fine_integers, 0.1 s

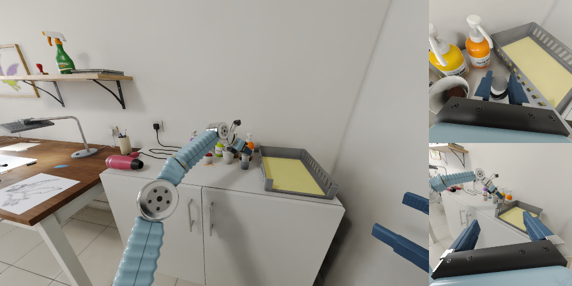R 326 -273 174, 82 57 -7, 56 -76 34, 94. L 734 2 100, 60 -53 -59, -66 -75 0, 36. Camera 63 19 397, 91 20 -37, 21 -98 0
32566,-27310,17388,-19301,-10010,-20089,9400,73400,167,10040,23846,-9082,12047,3585

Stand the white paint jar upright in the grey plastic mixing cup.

32587,-27308,17385,-19294,-10020,-20101,9400,73516,93,8190,24038,-9129,11738,3300
